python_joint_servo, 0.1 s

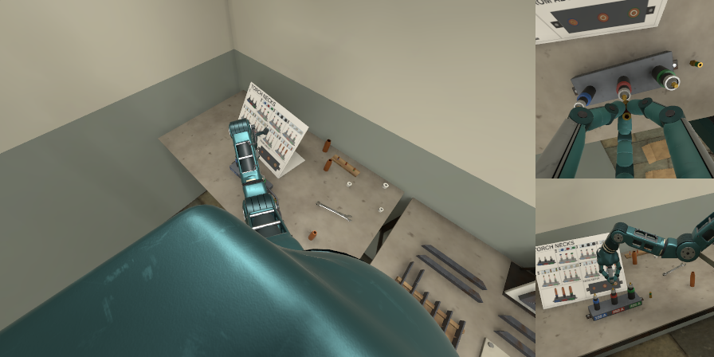R joints -64 39 73 -9 -75 -167, 338 497 159, -1 -2 -100, -64 -77 2, 5, tips 0 -8 152, 11 6 152, -10 6 152. Torso joints 787. Base. Camera 74 54 817, 34 40 -85, 76 -65 0
arm.servo_j([-1.121, 0.674, 1.282, -0.164, -1.301, -2.908])
arm.gripper.move(0.005)
arm.move_thumb(0.000, -0.008, 0.152)
arm.move_index(0.011, 0.006, 0.152)
arm.move_middle(-0.010, 0.006, 0.152)
torso.move(0.787)
base.move(0.000, 0.000, 0.000)

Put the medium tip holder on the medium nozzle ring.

arm.servo_j([-1.121, 0.672, 1.268, -0.155, -1.278, -2.908])
arm.gripper.move(0.000)
arm.move_thumb(0.000, -0.003, 0.150)
arm.move_index(-0.002, 0.001, 0.145)
arm.move_middle(0.002, 0.004, 0.146)
base.move(0.000, 0.000, 0.001)
